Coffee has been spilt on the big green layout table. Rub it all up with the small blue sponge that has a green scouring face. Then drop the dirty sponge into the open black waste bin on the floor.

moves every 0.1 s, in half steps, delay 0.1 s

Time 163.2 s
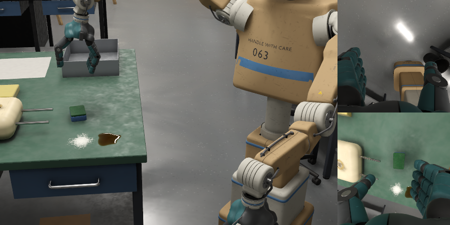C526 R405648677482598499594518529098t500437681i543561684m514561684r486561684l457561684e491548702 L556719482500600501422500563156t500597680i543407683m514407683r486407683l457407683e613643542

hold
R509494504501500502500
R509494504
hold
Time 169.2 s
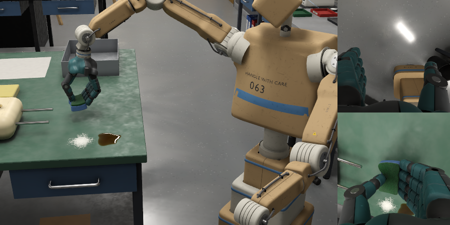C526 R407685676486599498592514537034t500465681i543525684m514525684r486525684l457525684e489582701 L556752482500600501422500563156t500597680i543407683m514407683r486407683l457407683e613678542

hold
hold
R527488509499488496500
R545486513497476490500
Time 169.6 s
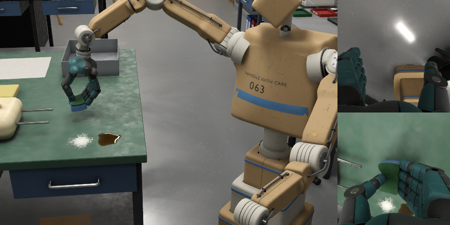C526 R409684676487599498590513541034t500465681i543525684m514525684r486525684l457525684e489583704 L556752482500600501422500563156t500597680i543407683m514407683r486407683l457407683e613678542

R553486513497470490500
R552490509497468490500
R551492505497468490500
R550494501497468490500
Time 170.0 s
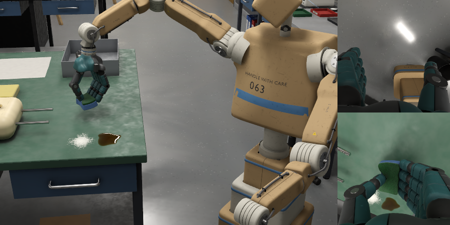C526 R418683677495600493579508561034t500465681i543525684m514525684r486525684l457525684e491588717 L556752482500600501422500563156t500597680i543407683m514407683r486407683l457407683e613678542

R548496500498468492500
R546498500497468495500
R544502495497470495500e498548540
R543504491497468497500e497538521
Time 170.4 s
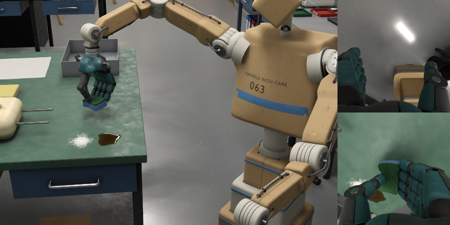C526 R425684674502600491562506578034t500465681i543525684m514525684r486525684l457525684e492597726 L556752482500600501422500563156t500597680i543407683m514407683r486407683l457407683e613678542

R542502487498468499500e498520509
R541502483498468499500
R537504482496468501500e496542516
R531506477497468503500
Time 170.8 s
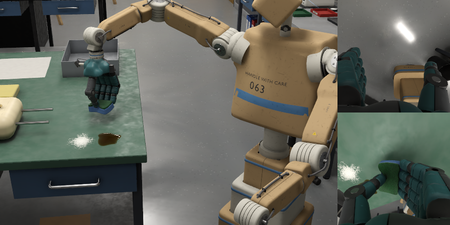C526 R431686669505599490540507591034t500465681i543525684m514525684r486525684l457525684e491602728 L556752482500600501422500563156t500597680i543407683m514407683r486407683l457407683e613678542

R530508473497468503500
R527508468495468505500
R523508463496468507500
R520508459496468509500
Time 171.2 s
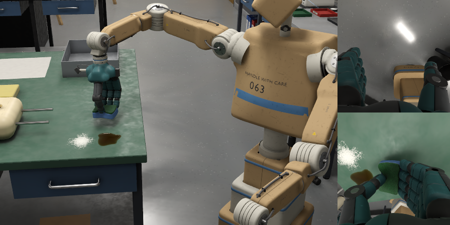C526 R435689661504599489516511598034t500465681i543525684m514525684r486525684l457525684e489614730 L556752482500600501422500563156t500597680i543407683m514407683r486407683l457407683e613678542

R519510456496470509500
R517510454496470509500
R514508459498476509500
R510506468498482507500
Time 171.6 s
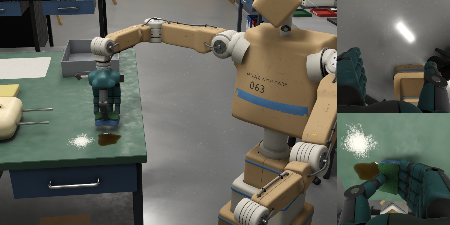C526 R437692651500599487493513599034t500465681i543525684m514525684r486525684l457525684e486629727 L556752482500600501422500563156t500597680i543407683m514407683r486407683l457407683e613678542

R508502483
R505498497499498502500
hold
R503496505
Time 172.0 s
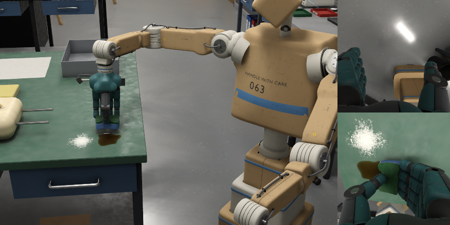C526 R438693648498599487489513598034t500465681i543525684m514525684r486525684l457525684e486632726 L556752482500600501422500563156t500597680i543407683m514407683r486407683l457407683e613678542

R503500503
R502516499
R500532494
R503528481
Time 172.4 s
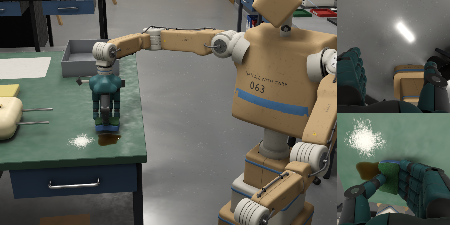C526 R437697647498599486489513598034t500465681i543525684m514525684r486525684l457525684e486638725 L556752482500600501422500563156t500597680i543407683m514407683r486407683l457407683e613678542

R507514465
R511504449
R511500441
R510498437t500504500
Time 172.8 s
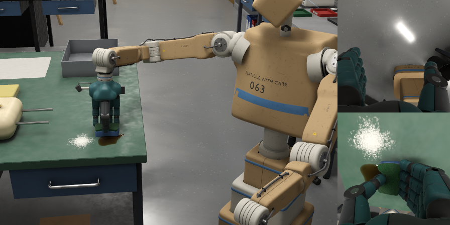C526 R438698638498599486489513598034t500465681i543525684m514525684r486525684l457525684e483651715 L556752482500600501422500563156t500597680i543407683m514407683r486407683l457407683e613678542

R512500437
R512500437
R513500439
R517500440
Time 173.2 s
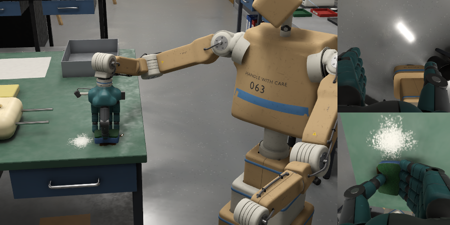C526 R440698624498599486489513598035t500464681i543525684m514525684r486525684l457525684e482662699 L556752482500600501422500563156t500597680i543407683m514407683r486407683l457407683e613678542

R523500444
R539500467
R554500494
R545500528
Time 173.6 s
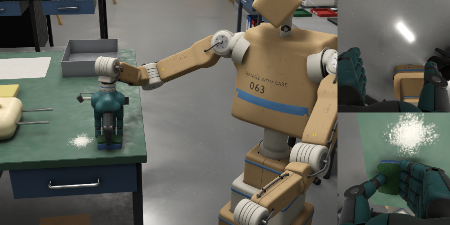C526 R447698616497599486489513598035t500464681i543525684m514525684r486525684l457525684e483667693 L556752482500600501422500563156t500597680i543407683m514407683r486407683l457407683e613678542

R524500552
R509500564
R499500568
R496500569
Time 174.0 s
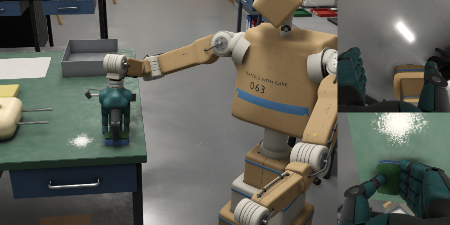C526 R449699628497599486489514598035t500464681i543525684m514525684r486525684l457525684e484659709 L556752482500600501422500563156t500597680i543407683m514407683r486407683l457407683e613678542

R493500568
R493498568
R495498567
R498498563
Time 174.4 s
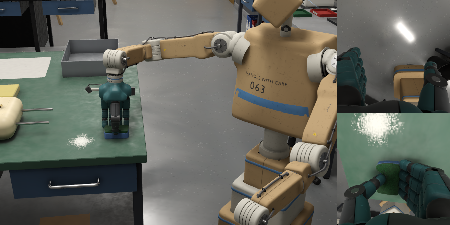C526 R448699641498599486489514598035t500464681i543525684m514525684r486525684l457525684e486641725 L556752482500600501422500563156t500597680i543407683m514407683r486407683l457407683e613678542

R500498554
R501498535
hold
hold
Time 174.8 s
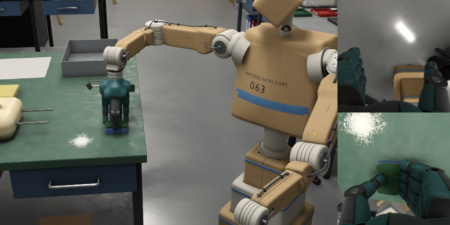C526 R447699647498599485489514598035t500464681i543525684m514525684r486525684l457525684e488629730 L556752482500600501422500563156t500597680i543407683m514407683r486407683l457407683e613678542

hold
R520476497502504499500
R538456486502510499500
R558448476500520494500
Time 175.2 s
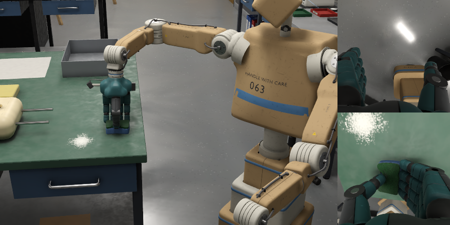C526 R450695645498599486493513599035t500464681i543525684m514525684r486525684l457525684e488625730 L556752482500600501422500563156t500597680i543407683m514407683r486407683l457407683e613678542

R573450472498528486500
R577460478499530482500
R577470486503530479500
R578480492503530479500
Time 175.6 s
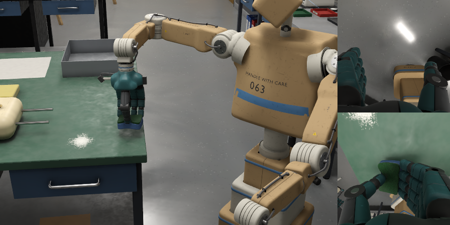C526 R466687640507599487516512598035t500464681i543525684m514525684r486525684l457525684e487622728 L556752482500600501422500563156t500597680i543407683m514407683r486407683l457407683e613678542

R578488496505530478500
R577492500507528480500
R577498502508528477500
R577506509508526477500
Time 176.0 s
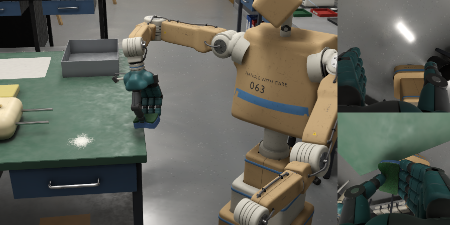C526 R482686638519598489539503592035t500464681i543525684m514525684r486525684l457525684e486625727 L556752482500600501422500563156t500597680i543407683m514407683r486407683l457407683e613678542

R575512511508526477500
R574520514510526477500
R574528515510526477500
R574536515510524477500
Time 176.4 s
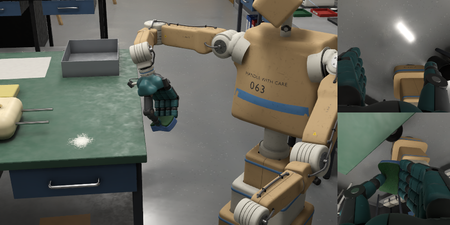C526 R498691640533594491556488582035t500464681i543525684m514525684r486525684l457525684e487630729 L556752482500600501422500563156t500597680i543407683m514407683r486407683l457407683e613678542

R576544515508524475500
R572556514504526474500
R568566513502526475500
R562576508496526478500
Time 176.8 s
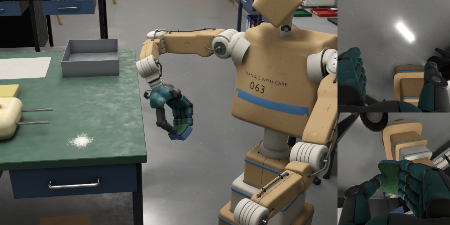C526 R514704642549586487567473569035t500464681i543525684m514525684r486525684l457525684e493645734 L556752482500600501422500563156t500597680i543407683m514407683r486407683l457407683e613678542

R553586507491528482500
R539594506487528489500
R526600505482528496500
R510602508483530505500
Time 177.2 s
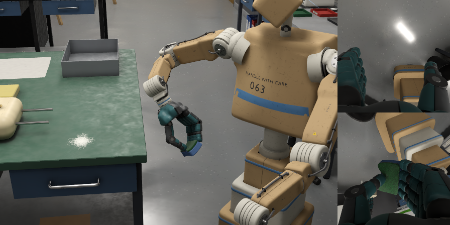C526 R523725642552579467578472556034t500464681i543525684m514525684r486525684l457525684e511664744 L556752482500600501422500563156t500597680i543407683m514407683r486407683l457407683e613678542

R497602513484530510500
R486600518486526518500
R479598524490524523500
R477594529493522527500
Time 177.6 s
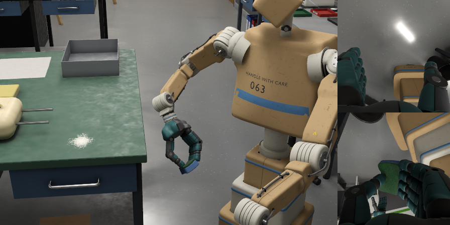C526 R520748645535579449590487541034t500465681i543525684m514525684r486525684l457525684e535676750 L556752482500600501422500563156t500597680i543407683m514407683r486407683l457407683e613677542

R473592532495520528500
R470592535500520531500
R470592535502518532500
R471590530503516534500
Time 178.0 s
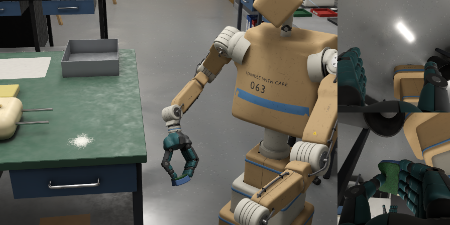C526 R513770652509582444596508527034t500465681i543525684m514525684r486525684l457525684e555684749 L556752482500600501422500563156t500597680i543407683m514407683r486407683l457407683e613677542

R471588524505514534500
R473584509505512534500
R476578494504510532500
R481560482505508526500
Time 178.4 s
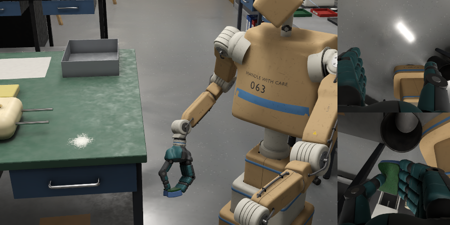C526 R507789655484583446593530519034t500465681i543525684m514525684r486525684l457525684e570694739 L556752482500600501422500563156t500597680i543407683m514407683r486407683l457407683e613677542

R486540477503506520500
R492518484
hold
hold
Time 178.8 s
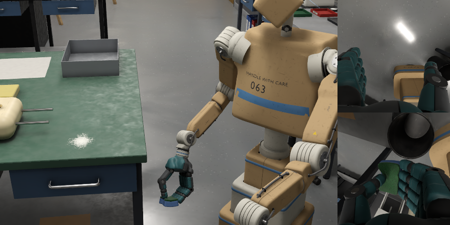C526 R505795652476582448591538517034t500465681i543525684m514525684r486525684l457525684e574698733 L556752482500600501422500563156t500597680i543407683m514407683r486407683l457407683e613677542

hold
hold
hold
R500494500
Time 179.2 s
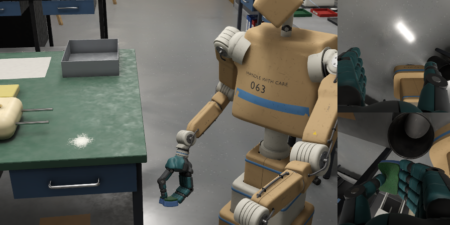C526 R505795652476582448591538517034t500465681i543525684m514525684r486525684l457525684e574698733 L556752482500600501422500563156t500597680i543407683m514407683r486407683l457407683e613677542

hold
hold
R502496499
R502496499501500502500
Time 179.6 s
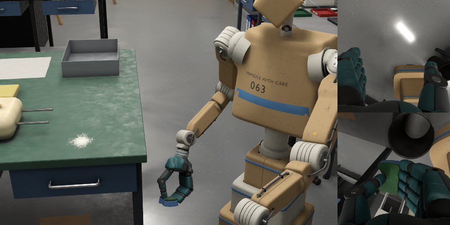C526 R505795652476582448591538517034t500465681i543525684m514525684r486525684l457525684e574698733 L556752482500600501422500563156t500597680i543407683m514407683r486407683l457407683e613677542

hold
Rt500502499i500501500m500501500r500501500l500501500
Rt500492500i500513501m500513501r500513501l500513501
Rt500481500i500521501m500521501r500521501l500521501
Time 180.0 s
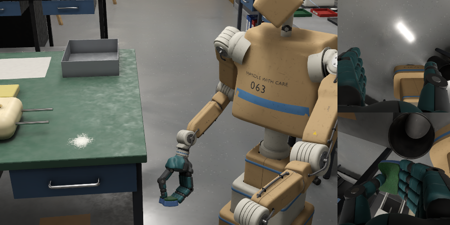C526 R505795652475582448591538517040t500463681i543528684m514528684r486528684l457528684e575698733 L556752482500600501422500563156t500597680i543407683m514407683r486407683l457407683e613677542

Rt500479499i500521500m500521500r500521500l500521500
Rt500480498i500519498m500522498r500522498l500520498
Rt500489499i500513499m500513499r500513499l500513499
Ri500507499
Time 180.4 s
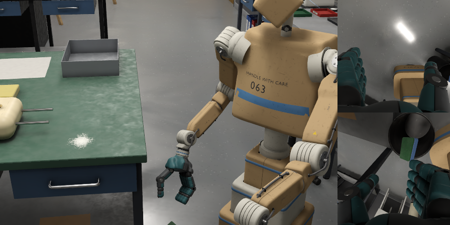C526 R505795652475582448591538517085t500443680i543553684m514553684r486553684l457553684e575698733 L556752482500600501422500563156t500597680i543407683m514407683r486407683l457407683e613677542

Rt500498500m500502500r500502500l500502500
hold
hold
hold
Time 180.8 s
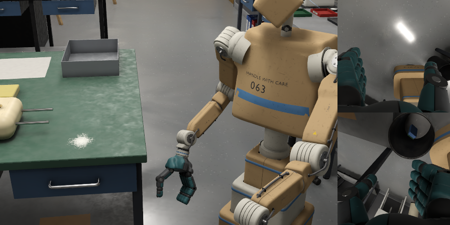C526 R505795652475582448591538517088t500442680i543555684m514555684r486555684l457555684e574698733 L556752482500600501422500563156t500597680i543407683m514407683r486407683l457407683e613677542

hold
R505486503
R510466506497498503500
R517446508496494507500
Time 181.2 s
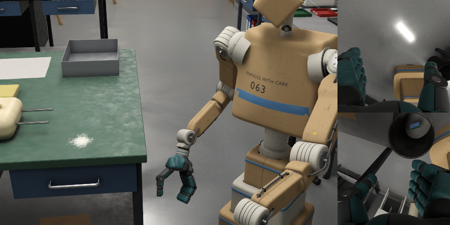C526 R506792652475581447590539517088t500442680i543555684m514555684r486555684l457555684e576697735 L556752482500600501422500563156t500597680i543407683m514407683r486407683l457407683e613677542

R521430511494492510500
R523422510494492510500
R523420510496490509500
R521424511498488509500
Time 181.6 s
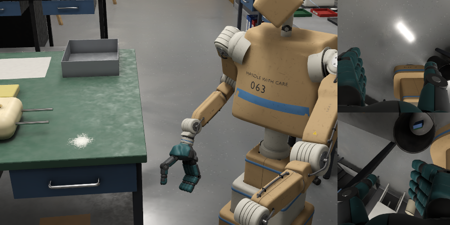C526 R510776654473578444586546522088t500442680i543555684m514555684r486555684l457555684e581688744 L556752482500600501422500563156t500597680i543407683m514407683r486407683l457407683e613677542

R519432509498488509500
R517444508498488507500
R512458507499490504500
R507474504499494504500 L502496501
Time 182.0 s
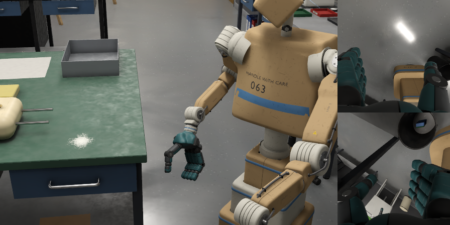C526 R514764656474577441582550529088t500442680i543555684m514555684r486555684l457555684e581679752 L556752482500600501422500563156t500597680i543407683m514407683r486407683l457407683e613677542

hold
R502496499
hold
hold
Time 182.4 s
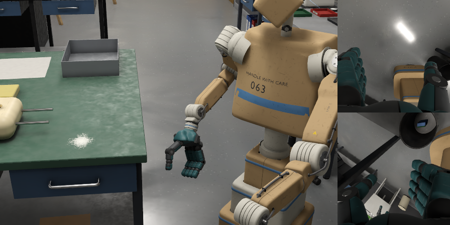C526 R514763656474576441581551529088t500442680i543555684m514555684r486555684l457555684e581679752 L556752482500600501422500563156t500597680i543407683m514407683r486407683l457407683e613677542

hold
hold
R505498503
hold
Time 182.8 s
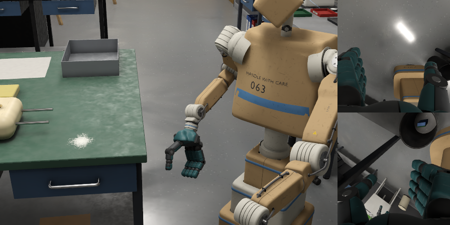C526 R514763656474576441581551529088t500442680i543555684m514555684r486555684l457555684e582678752 L556752482500600501422500563156t500597680i543407683m514407683r486407683l457407683e613677542

hold
hold
hold
hold
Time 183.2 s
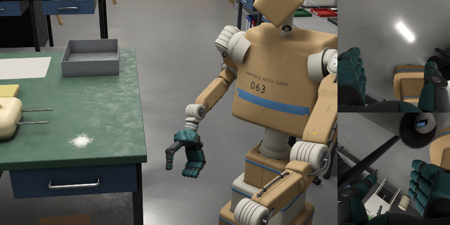C526 R514763656474576441581551529088t500442680i543555684m514555684r486555684l457555684e582678752 L556752482500600501422500563156t500597680i543407683m514407683r486407683l457407683e613677542

hold
hold
hold
hold
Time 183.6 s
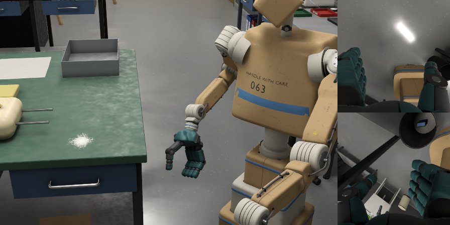C526 R514763656474576441581551529088t500442680i543555684m514555684r486555684l457555684e582678752 L556752482500600501422500563156t500597680i543407683m514407683r486407683l457407683e613677542

hold
hold
hold
hold
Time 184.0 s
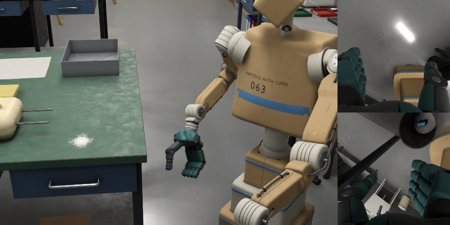C526 R514763656474576441581551529088t500442680i543555684m514555684r486555684l457555684e582678752 L556752482500600501422500563156t500597680i543407683m514407683r486407683l457407683e613677542

hold
hold
hold
hold
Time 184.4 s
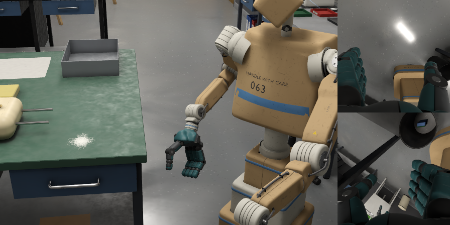C526 R514763656474576441581551529088t500442680i543555684m514555684r486555684l457555684e582678752 L556752482500600501422500563156t500597680i543407683m514407683r486407683l457407683e613677542

done
